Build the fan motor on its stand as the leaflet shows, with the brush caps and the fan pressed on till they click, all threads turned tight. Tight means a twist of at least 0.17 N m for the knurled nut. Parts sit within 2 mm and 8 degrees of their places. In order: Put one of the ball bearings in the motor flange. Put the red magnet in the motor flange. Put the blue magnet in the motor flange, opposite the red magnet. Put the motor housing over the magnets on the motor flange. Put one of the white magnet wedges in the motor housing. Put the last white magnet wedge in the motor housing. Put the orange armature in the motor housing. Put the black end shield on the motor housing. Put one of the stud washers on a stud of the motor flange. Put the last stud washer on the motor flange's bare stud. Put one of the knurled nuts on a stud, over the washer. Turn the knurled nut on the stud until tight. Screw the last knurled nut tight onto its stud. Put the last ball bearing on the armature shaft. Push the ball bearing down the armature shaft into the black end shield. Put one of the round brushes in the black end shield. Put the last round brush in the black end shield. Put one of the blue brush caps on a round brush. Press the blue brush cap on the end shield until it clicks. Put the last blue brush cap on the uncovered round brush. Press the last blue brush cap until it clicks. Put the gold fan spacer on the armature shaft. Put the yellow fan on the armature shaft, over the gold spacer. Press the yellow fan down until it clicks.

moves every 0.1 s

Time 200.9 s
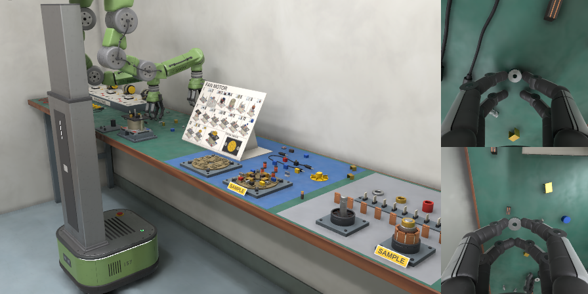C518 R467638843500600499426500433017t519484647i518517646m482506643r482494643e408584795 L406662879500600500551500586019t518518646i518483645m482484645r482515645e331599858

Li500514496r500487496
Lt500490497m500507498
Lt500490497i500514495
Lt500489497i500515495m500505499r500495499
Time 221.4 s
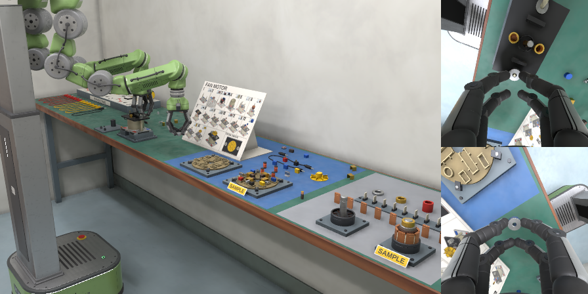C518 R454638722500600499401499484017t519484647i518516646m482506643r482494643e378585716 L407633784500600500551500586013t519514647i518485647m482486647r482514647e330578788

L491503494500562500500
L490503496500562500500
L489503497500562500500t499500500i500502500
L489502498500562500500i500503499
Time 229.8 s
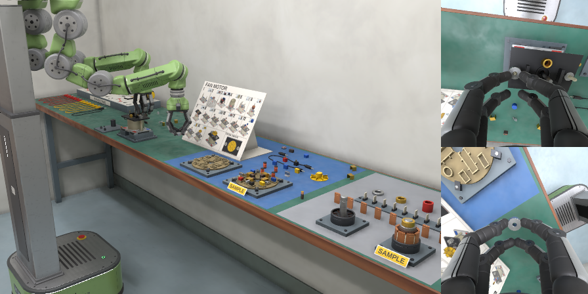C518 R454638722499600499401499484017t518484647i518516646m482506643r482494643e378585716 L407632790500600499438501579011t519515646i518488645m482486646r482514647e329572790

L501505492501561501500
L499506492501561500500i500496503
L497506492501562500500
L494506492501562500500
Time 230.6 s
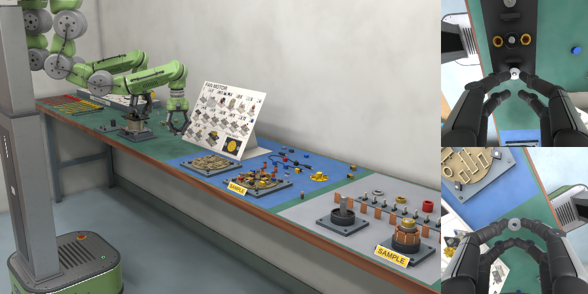C518 R454638722499600499401499484017t518484647i518516646m482506643r482494643e378585716 L405632783500600501588500547011t519515646i518487646m482486646r482514647e329578787

Ri499482493 L488506498500562500500
Ri499482493 L488506501500562500500i500494504
Ri498482493 L488506502500559500500
Ri498482493 L490506503500549500500
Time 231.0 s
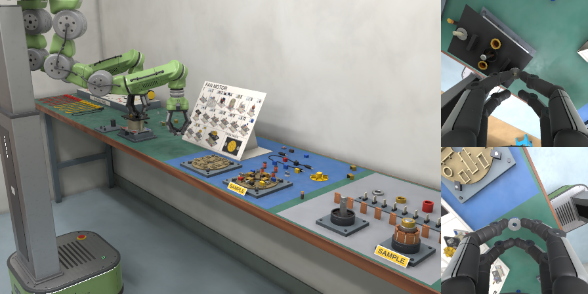C518 R454638722499600499401499484017t518484647i518516646m482506643r482494643e378585716 L401632782501600501594500465010t519515646i518488646m482486646r482514647e325583787

Ri498482493 L492506503500536500500t500502500i500490504m500498500r500502500
Ri498482493 L495503503499520501500
Ri498482493 L497499502499506501500i500488504m500498500
Ri498482493 L500499501500490500500i500487503
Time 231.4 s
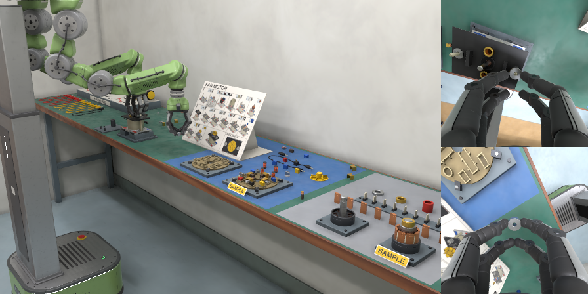C518 R454638723499600499401499484017t518484647i518516646m482506643r482494643e378585716 L400632783500600501584500445020t519516647i518480649m482484646r482516647e324584787

Ri498482493 L502498499500475500500i500497499
Ri498482493 L504498498500459500500i500505497
Ri498482493 L507498498500447499500
Ri498482493 L508499499500441499500i500504499
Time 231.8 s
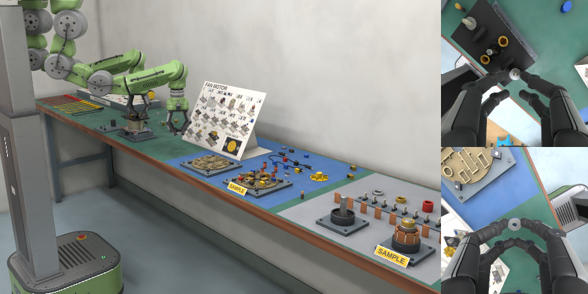C518 R454638723499600499401499484017t518484647i518516646m482506643r482494643e378585716 L403632782500600501600500505018t519516646i518482647m482484646r482516647e326581787

Rt501512495i498482493 L508500502500440500500
Ri498482493 L507499505500440500500
Ri498482493 L506499506500440500500
Ri498482493 L505499507500439499500
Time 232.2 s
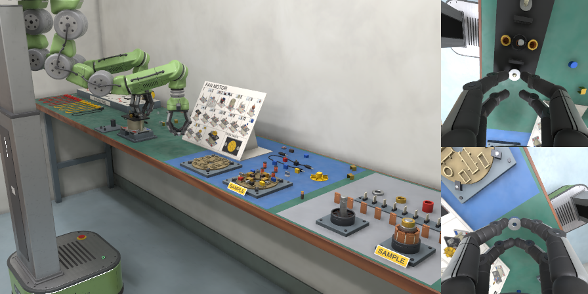C518 R454638723499600499401499484017t519484647i518516646m482506643r482494643e378585716 L406632784499600501560500580017t519516646i518483647m482484646r482516647e329576787

Ri498482493 L503499508500439499500t500498500i500503500m500502500r500498500
Ri498482493 L501499509500440500500t500492497i500512495m500511496r500488495
Rt499512495i498482493 L499500510500440500500t500498500i500502500m500502500r500498500
Ri498482493 L497499509500440500500t500493497i500512495m500511495r500488495
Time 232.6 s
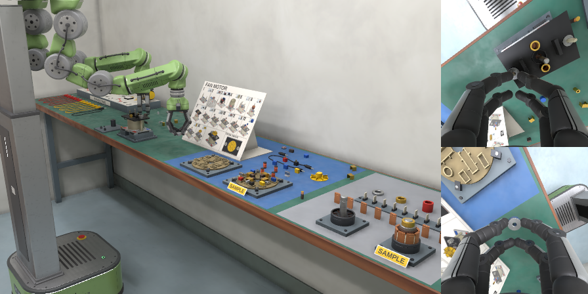C518 R454638723499600499401499484017t519484647i518516646m482506643r482494643e378585716 L407632788499600500488500599005t519511645i518490645m482490645r482510645e330572789

Ri498482493 L495500509500440500500t500503502i500496502m500496502r500505502
Ri498482493 L493499508500440500500r500505502
Ri498482493 L492499506500442500500t500504502
Ri498482493 L492499504500452500500
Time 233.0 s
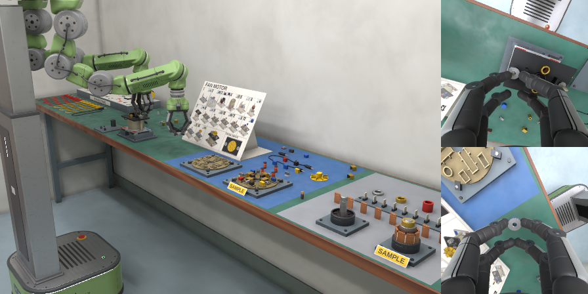C518 R454638723499600499401499484017t518484647i518516646m482506643r482494643e378585716 L405632791499600499417500556010t519514647i518487646m482487646r482513646e328568790

Ri498482493 L494500502500464500500
Ri498482493 L496504501500480500500
Ri498482493 L498507500500495500500
Ri498482493 L500506500500512500500
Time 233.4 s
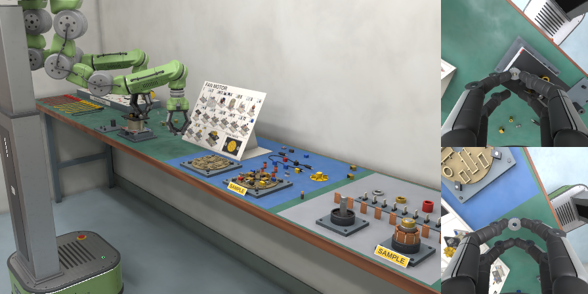C518 R454638722499600499401499484017t518484647i518516646m482506643r482494643e378585716 L404633791500600499404500527010t519514647i518487646m482486647r482514647e327567790

Ri498482493 L501504499501526500500
Ri498482493 L503504497501542500500i500498501
Ri498482493 L504504495501554500500
Ri498482493 L503504493500561501500i500498502
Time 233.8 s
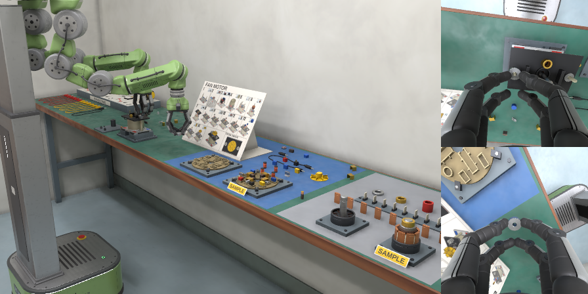C518 R454638722499600499401499484017t518484647i518516646m482506643r482494643e378585716 L406633790500600499430501571011t519514647i518487645m482486647r482514647e329569790

Ri498482493 L502504492501562501500
Ri498482493 L500504491501562500500t499500500i500498502
Ri498482493 L497504491500562500500i500497502
Ri498482493 L495505491500562500500
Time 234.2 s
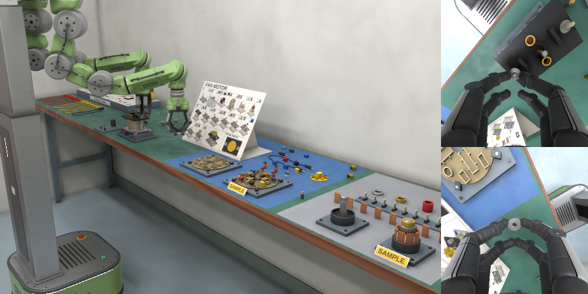C518 R454638722499600499401499484017t518484647i518516646m482506643r482494643e378585716 L407633786499600499520501598011t518514647i518487646m482486647r482514647e330572788

Ri498482493 L493504492501562500500i500497503
Ri498482493 L491505493501562500500
Ri498482493 L490505494500562500500i500496503
Ri498482493 L489505496500562500500t501500500
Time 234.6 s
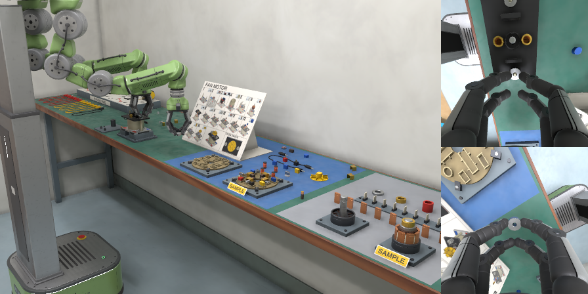C518 R454638722499600499401499484017t518484647i518516646m482506643r482494643e378585716 L405633783500600501588500547010t518514647i518487646m482486647r482514647e329576787

Ri498482493 L488505499500562500500
Ri498482493 L488505501500562500500i500495503
Ri498482493 L489505502500560500500i500494503
Ri498482493 L490505503500550500500
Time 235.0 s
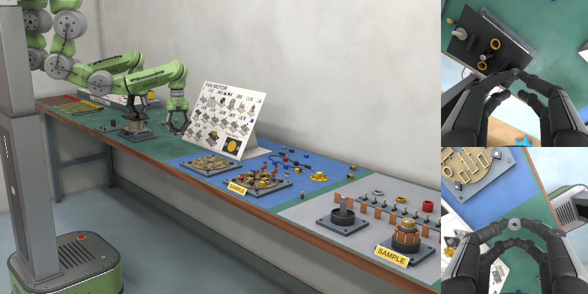C518 R454638722499600499401499484017t518484647i518516646m482506643r482494643e378585716 L401633782500600501596500474010t519514647i518488646m482486647r482514647e325581787

Ri497482493 L492505503499537500500
Ri497482493 L495505503499520501500i500493503
Ri497482493 L497505502500508501500
Ri497482493 Li500492503
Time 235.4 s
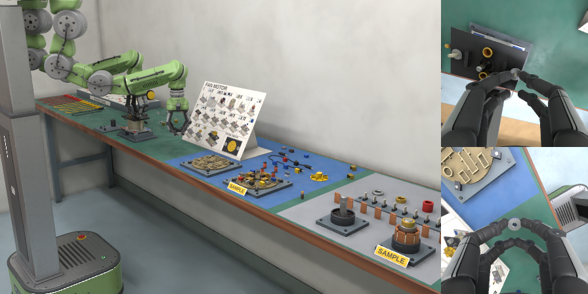C518 R454638722499600499401499484017t518484647i518516646m482506643r482494643e378585716 L400633783501600501582500443010t519514647i518488646m482486647r482514647e324582787

Ri497482493
Ri497482493 L498504501t499502500i500489503m500497500r500502500
Ri497482493 L498501501i500488503
Ri497482493 L498497501499499500500t500502500i500488503m500498500r500502500
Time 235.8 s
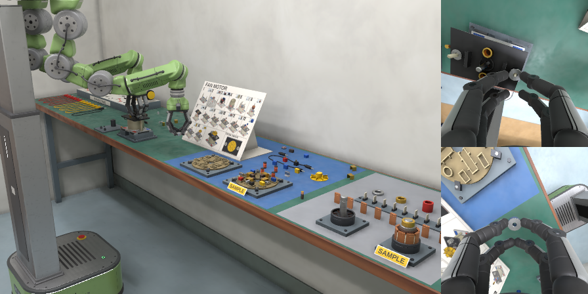C518 R454638723499600499401499484017t518484647i518516646m482506643r482494643e378585716 L400633783500600501582500443018t518516647i518481648m482484647r482515647e324582787

Ri497482493 L499495499499489500500t500502500i500495501
Ri497482493 L502497498500475500500t500501500i500500499
Ri497482493 L505499498500459500500i500505498
Ri497482493 L507499498500447500500t500499500i500506498
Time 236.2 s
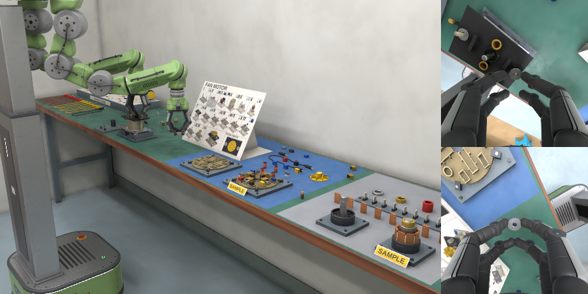C518 R454638723499600499401499484017t518484647i518516646m482506643r482494643e378585716 L402632783500600501599500484020t518517647i518480647m482484647r482516647e325580787

Ri497482493 L508499500500441500500
Ri497482493 L508499502500440499500
Ri497482493 L507500504500440499500
Ri497482493 L506499506500439500500
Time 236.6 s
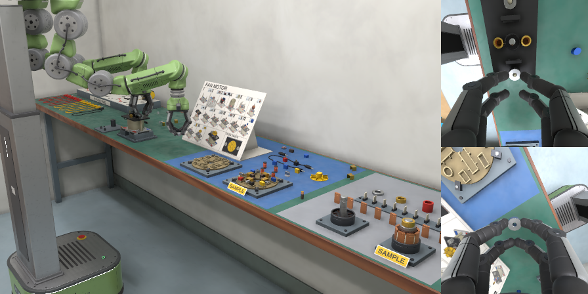C518 R454638723499600499401499484017t518484647i518516646m482506643r482494643e378585716 L405632784499600501576500565016t518516647i518483647m482484647r482516647e328575787

Ri497482493 L505499507500440500500
Ri497482493 L503499508500440500500t500498500i500503500m500502500r500498500
Ri497482493 L501499509500440499500t500493497i500511496m500511496r500489496
Ri497482493 L499499510500439499500t500499500i500502500m500502500r500498500
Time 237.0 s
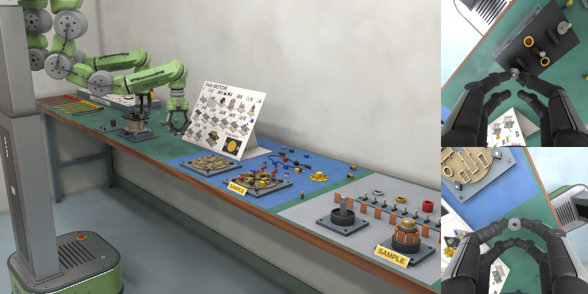C518 R454638723499600499401499484017t518484647i518516646m482506643r482494643e378585716 L407632787500600500499500600006t518512645i518489645m482489645r482511645e330570788

Ri497482493 L496500509500440500500
Ri497482493 L495499509500440500500e498498503
Ri497482493 L493499508500440500500e496502503
Ri497482493e501499500 L492500506500442500500e494506502
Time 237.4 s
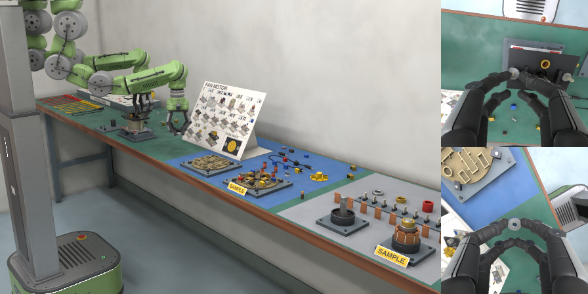C518 R454638723499600499401499484017t518484647i518516646m482506643r482494643e378585716 L405632790500600500430500571011t518514646i518486646m482487646r482513647e328569790

Ri497482493 L493499504500452500500e495502501
Ri497482493 L494501503500464500500e496502501
Ri497482493 L496503501500480500500e498503501
Ri497482493 L498507500500495500500
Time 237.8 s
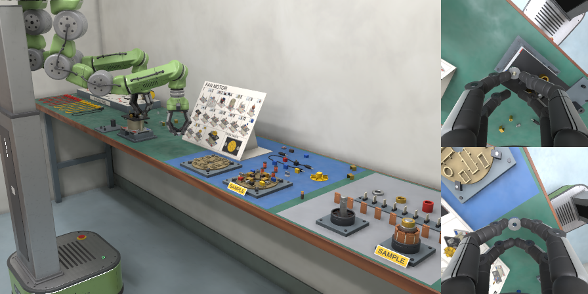C518 R454638722500600499401499484017t518484647i518516646m482506643r482494643e378585716 L404632791500600499403500525011t518514646i518487646m482486646r482514647e326570790

Ri497482493 L500507500500512500500
Ri497482493 L501506499500526501500
Ri497482493 L502505497501542501500i500497502
Ri497482493 L503505495501554501500i500497503
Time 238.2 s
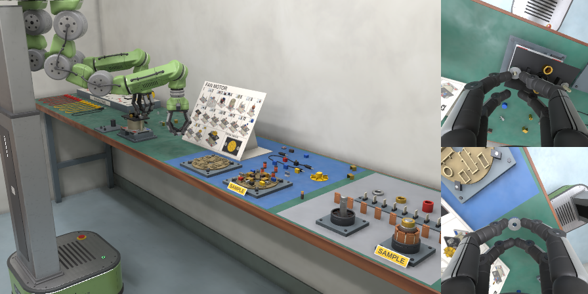C518 R454638723499600499401499484017t518484647i518516646m482506643r482494643e378585716 L406633791500600499417501555010t518514646i518488645m482486647r482514647e328572790

Ri497482493 L502505493501561500500i500496503
Ri497482493 L501506491501562500500
Ri496482493 L498506491501562501500i500496503
Ri496482493 L496506491501562501500
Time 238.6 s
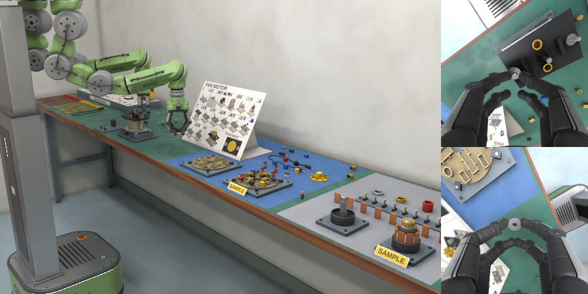C518 R454638722499600499401499484017t518484647i518516646m482506643r482494643e378585716 L408633787500600500498500600011t518514646i518487646m482486647r482514647e330574789

Ri496482493 L495506492501562500500i500495503
Ri496482493 L493506492501562500500
Ri496482493 L491506493501563500500i500495504
Ri496482493 L490506495500562500500i500494504
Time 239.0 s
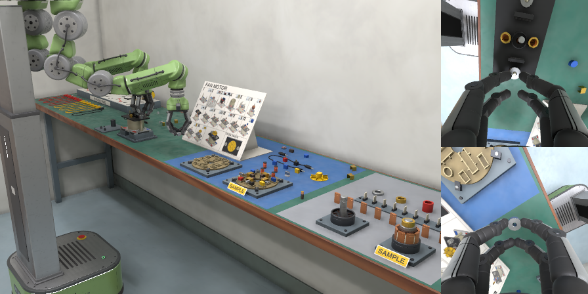C518 R454638722499600499401499484017t518484647i518516646m482506643r482494643e378585716 L406632783500600500576500565011t518514646i518487646m482486647r482514647e330578787

Ri496482493 L488507497500562500500
Ri496482493 L487507498500562500500
Ri496482493 L488507501500562500500i500493503
Ri496482493 L488507503500560500500
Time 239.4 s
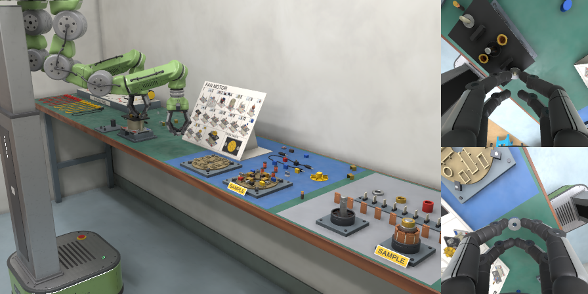C518 R454638722499600499401499484017t518484647i518516646m482506643r482494643e378585716 L402632782501600501599500484010t518514646i518488646m482486647r482514647e326583787

Ri496482493 L490507504500550500500
Rt501512495i496482493 L492506503500537501500t500502500i500489504m500497500r500503500
Ri496482493 L495502502500521501500i500488504
Ri496482493 L497499502500506501500i500487504m500498500r500502500
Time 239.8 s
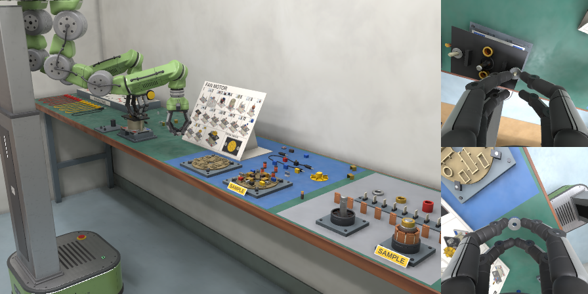C518 R454638722499600499401499484017t519484647i518516646m482506643r482494643e378585716 L400633783500600501582501443016t518516647i518484648m482484647r482516647e324585787

Ri496482493 L499498501499490500500i500486504
Rt499512495i496482493 L502498498499476499500i500499499
Ri496482493 L505499497500459500500i500506498
Ri496482493 L507499498500447500500i500507497
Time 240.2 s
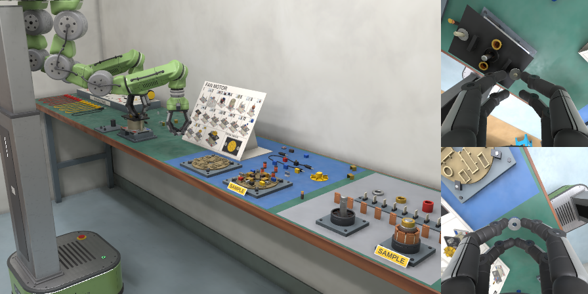C518 R454638723499600499401499484017t519484647i518516646m482506643r482494643e378585716 L402632783500600501599500484020t518516646i518480648m482484647r482516647e325583787

Ri496482493 L508499500500441500500
Ri496482493 L508499502500440500500
Ri496482493 L508499504500440499500i500501500
Ri496482493 L506500506500440499500
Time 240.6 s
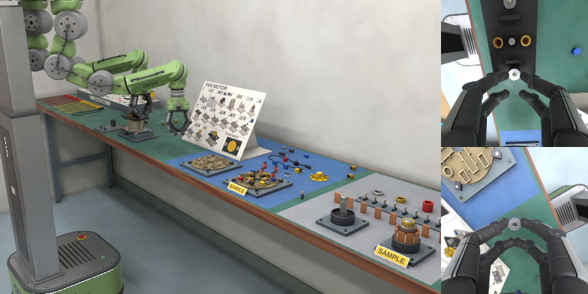C518 R454638723499600499401499484017t519484647i518516646m482506643r482494643e378585716 L405632783499600501583500556017t518516646i518483646m482484647r482516647e329578787

Ri496482493 L504499507500440500500
Ri496482493 L503498508500439500500t500498500i500503500m500502500r500498500
Ri496482493 L501499509500439500500t500492497i500511496m500511496r500489496
Ri496482493 L499500510500440500500t500498500i500502500m500502500r500498500
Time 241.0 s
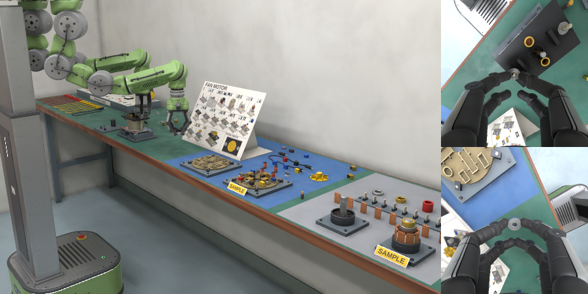C518 R454638723499600499401499484017t519484647i518516646m482506643r482494643e378585716 L407632787499600500499500600006t518512645i518489645m482489645r482511645e330573788

Ri496482493 L497500509500440500500t500492497i500513495m500513495r500487495
Ri496482493 L495499509500440500500t500503502i500496502m500496502r500504502
Ri496482493 L493499508500440500500
Ri496482493 L492499506500442500500
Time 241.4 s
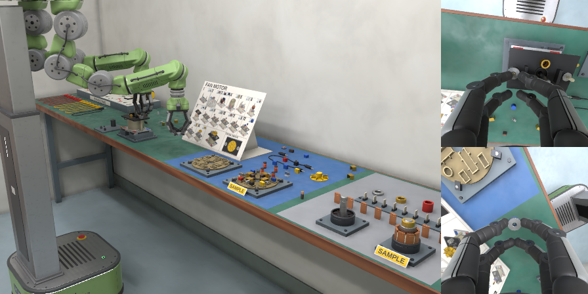C518 R454638723499600499401499484017t519484647i518516646m482506643r482494643e378585716 L405632790499600499423500564009t518513647i518488646m482488646r482512646e329569790

Ri496482493 L492500504501452500500
Ri496482493 L494500503501465500500
Ri496482493 L496500501500481500500
Ri496482493 L498499500500493500500
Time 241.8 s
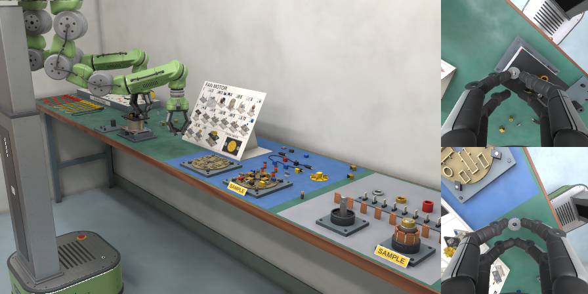C518 R454638722499600499401499484017t519484647i518516646m482506643r482494643e378585716 L404632791500600500403500525012t518514647i518486647m482486647r482514647e327567790

Ri496482493 Le499513500
Ri496482493
Ri496482493 L498500500
Ri496482493
Ri496482493 L498500501
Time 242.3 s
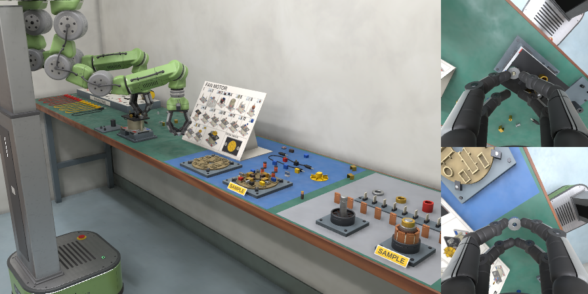C518 R454638723499600499401499484017t519484647i518516646m482506643r482494643e378585716 L404632791499600500403500525012t518514647i518486647m482486647r482514647e326569790

Ri496482493 L499504501
Ri496482493 L499507500500502500500
Ri496482493 L500506499500512500500
Ri496482493 L501505499500525500500
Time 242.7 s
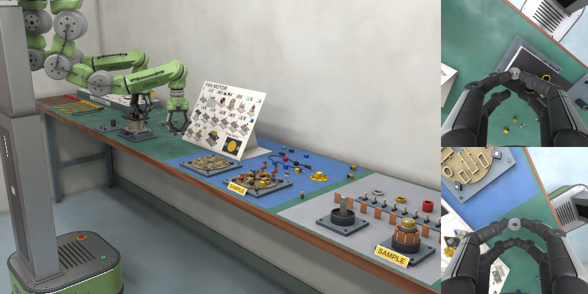C518 R454638722499600499401499484017t519484647i518516646m482506643r482494643e378585716 L404633791500600499407500536011t518514647i518487646m482486647r482514647e327570790

Ri496482493 L503504497500541500500
Ri496482493 L504504495500554500500i500498502
Ri496482493 L503504493501560501500t501500499
Ri496482493 L501505492501561501500i500498502
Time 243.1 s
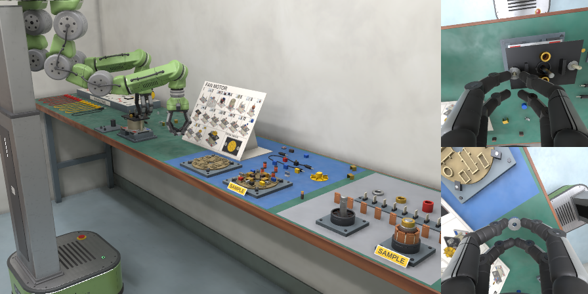C518 R454638722499600499401499484017t519484647i518516646m482506643r482494643e378585716 L407633789500600499457500590011t519514646i518487646m482486647r482514647e330572790

Ri496482493 L499505491501562500500i500498502
Ri496482493 L497505491500562500500i500497502
Ri496482493 L494505491500561500500t499500500
Ri496482493 L493505492501561500500
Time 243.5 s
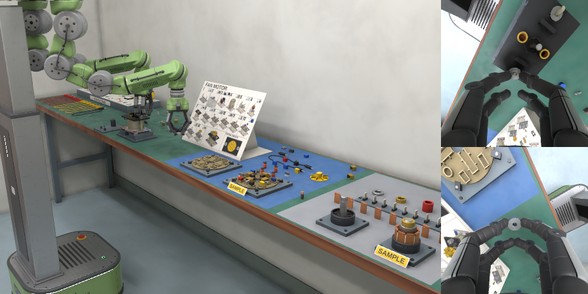C518 R454638722499600499401499484017t519484647i518516646m482506643r482494643e378585716 L407633785500600499541501591011t519514646i518487646m482486647r482514647e330575788

Ri496482493 L491505494501562500500
Ri496482493 L489505495501562500500i500496503
Ri496482493 L488505497500561500500
Ri496482493 L488505499500561500500
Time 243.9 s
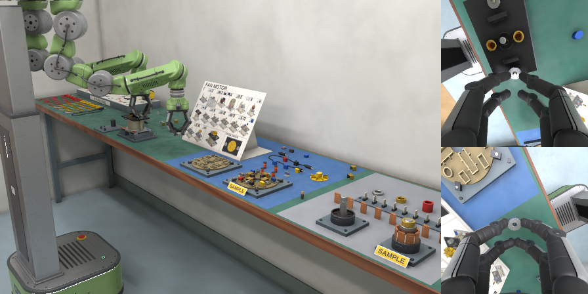C518 R454638722499600499401499484017t519484647i518516646m482506643r482494643e378585716 L404633782500600500596500527012t518514646i518486646m482486647r482514647e328579787

Ri496482493 L488505502500562500500t500500501
Ri496482493 L488505504500560500500
Ri496482493 L490503503500549500500
Ri496482493 L492503503500536500500t500502500i500497500m500497500r500503500
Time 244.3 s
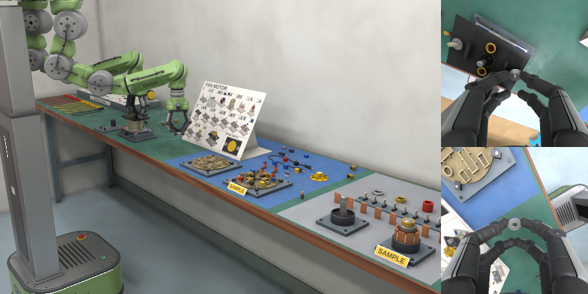C518 R454638723499600499401499484017t519484647i518516646m482506643r482494643e378585716 L401633783501600501588500453015t519515647i518484648m482486647r482514647e324584787

Ri496482493 L495500502500521501500
Ri496482493 L497496501500506501500m500498500r500502500
Ri496482493 L499496499500490500500i500497500
Ri496482493 L502497498499475500500i500499500
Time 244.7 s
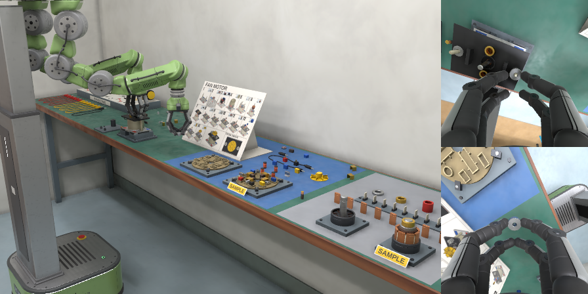C518 R454638723499600499401499484017t519484647i518516646m482506643r482494643e378585716 L400633783500600501588500452019t518517647i518481648m482484647r482516647e324584787

Ri496482493 L505498498499459500500i500502499
Ri496482493 L507499499500447500500
Ri496482493 L508499500500441500500
Ri496482493 L508499501500439500500
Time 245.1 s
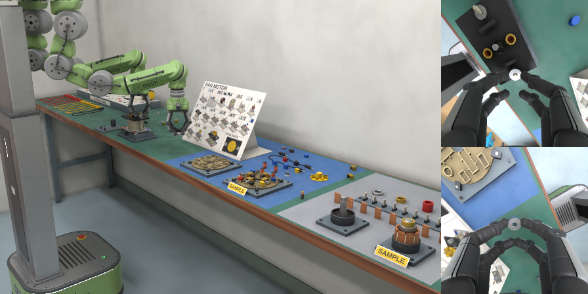C518 R454638723499600499401499484017t519484647i518516646m482506643r482494643e378585716 L403632783499600500599500516018t518517647i518483647m482484647r482516647e327579787

Ri496482493 L507499504501439500500
Ri496482493 L506499506501440500500t500497500i500503500m500502500r500498500
Ri496482493 L504500507500440499500t500492497i500512496m500511496r500488496
Ri496482493 L503499508500440499500t500498500i500502500m500502500r500498500
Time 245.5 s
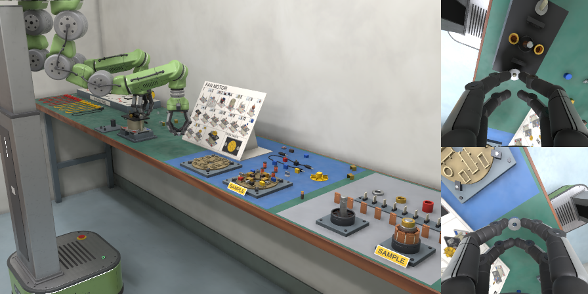C518 R454638723499600499401499484017t519484647i518516646m482506643r482494643e378585716 L406632785499600500551500586010t518513646i518487646m482487646r482513646e330575788

Ri496482493 L501499509500440500500
Ri496482493 L500499510500439500500
Ri496482493 L497500509500440500500
Ri496482493 L495500508500442500500
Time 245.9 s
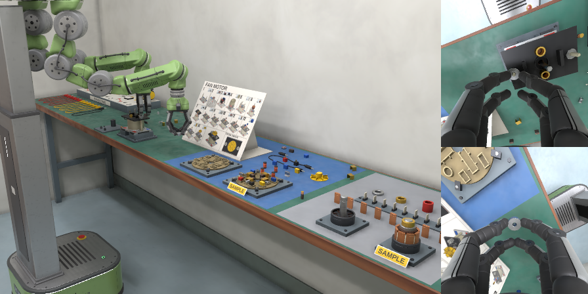C518 R454638723499600499401499484017t519484647i518516646m482506643r482494643e378585716 L406632789499600500457500590011t518514647i518487647m482487647r482513647e330570789

Ri496482493 L495499507500452500500
Ri496482493 L495500505500465500500
Ri496482493 L497504502500481499500
Ri496482493 L498507501501495500500
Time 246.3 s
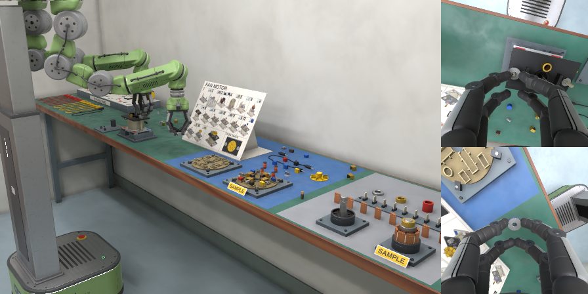C518 R454638722499600499401499484017t519484647i518516646m482506643r482494643e378585716 L406633790500600499423501564010t518514647i518488646m482486647r482514647e328568790

Ri496482493 L499507500501510500500
Ri496482493 L500506499500523500500
Ri496482493 L501506496500537501500i500497502
Ri496482493 L501506494501548501500
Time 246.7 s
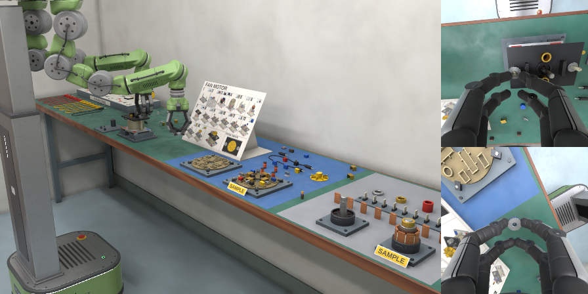C518 R454638723499600499401499484017t519484647i518516646m482506643r482494643e378585716 L407633789500600499452501588009t518514647i518489645m482486647r482514647e330569790

Ri496482493 L499506492501554500500i500496503
Ri496482493 L496505491501554500500i500495503
Ri496482493 L495505492501545500500i500493504
Ri496482493 L495505495501533500500i500492504
